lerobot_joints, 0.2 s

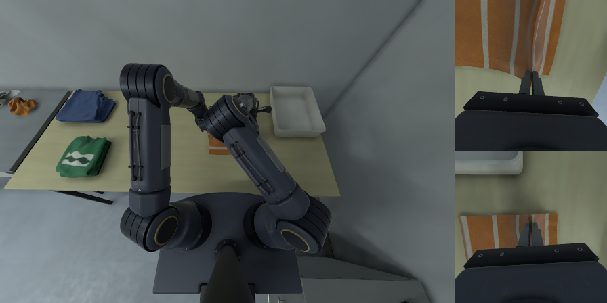R joints -47 79 -62 83 31 49 80, 543 -150 126, 4 -31 -95, -100 -8 -2, 4. L joints -20 56 -22 86 16 43 -90, 529 93 128, -2 -22 -98, -100 -8 4, 4. Torso joints 578. Base. Head 0 62. Camera 39 1 813, 47 0 -88, 0 -100 0
{"right_j1.pos": -46.7, "right_j2.pos": 78.6, "right_j3.pos": -61.6, "right_j4.pos": 83.0, "right_j5.pos": 30.7, "right_j6.pos": 49.3, "right_j7.pos": 80.0, "right_grip.pos": 4, "left_j1.pos": -20.2, "left_j2.pos": 56.5, "left_j3.pos": -21.9, "left_j4.pos": 85.9, "left_j5.pos": 16.0, "left_j6.pos": 43.0, "left_j7.pos": -89.9, "left_grip.pos": 4, "t1.pos": 578.5, "forward.pos": 0.0, "left.pos": 0.0, "turn_left.pos": 0.0, "pan.pos": -0.1, "tilt.pos": 61.9}

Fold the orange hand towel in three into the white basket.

{"right_j1.pos": -47.7, "right_j2.pos": 76.8, "right_j3.pos": -64.0, "right_j4.pos": 82.2, "right_j5.pos": 30.6, "right_j6.pos": 51.6, "right_j7.pos": 77.2, "right_grip.pos": 4, "left_j1.pos": -21.9, "left_j2.pos": 54.4, "left_j3.pos": -23.1, "left_j4.pos": 84.5, "left_j5.pos": 15.8, "left_j6.pos": 47.8, "left_j7.pos": -86.5, "left_grip.pos": 3, "t1.pos": 578.9, "forward.pos": 0.0, "left.pos": -0.2, "turn_left.pos": 0.0, "pan.pos": -0.1, "tilt.pos": 61.9}
